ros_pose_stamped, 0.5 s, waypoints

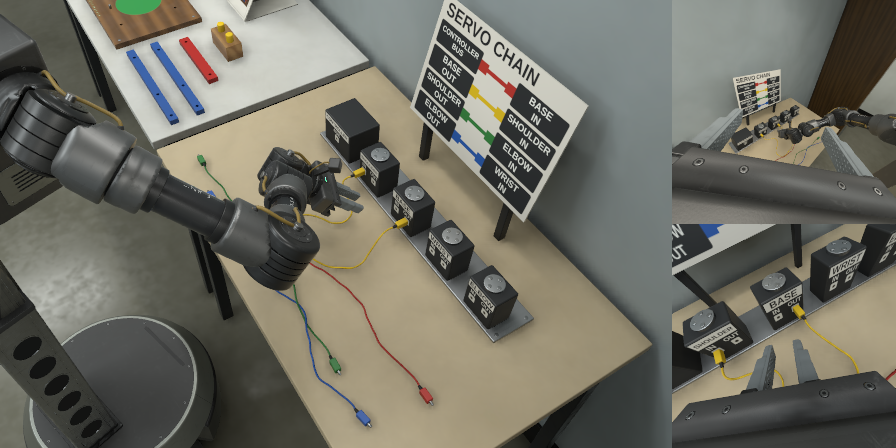R 566 -411 105, 62 -45 -64, -60 -80 -1, 26. L 401 38 653, 41 -87 -29, -91 -41 -5, 110. Camera -145 -1010 1199, 46 42 -78, 68 -73 0
right_pose: {position: {x: 0.5663, y: -0.4111, z: 0.1048}, orientation: {x: 0.860, y: -0.287, z: 0.402, w: 0.130}}
right_gripper: {position: 0.0259}
left_pose: {position: {x: 0.4008, y: 0.0380, z: 0.6529}, orientation: {x: 0.666, y: -0.449, z: 0.512, w: 0.305}}
left_gripper: {position: 0.1100}

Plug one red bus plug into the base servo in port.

right_pose: {position: {x: 0.4562, y: -0.5896, z: 0.0952}, orientation: {x: 0.749, y: -0.512, z: 0.349, w: 0.236}}
left_pose: {position: {x: 0.4007, y: 0.0383, z: 0.6530}, orientation: {x: 0.666, y: -0.449, z: 0.512, w: 0.304}}
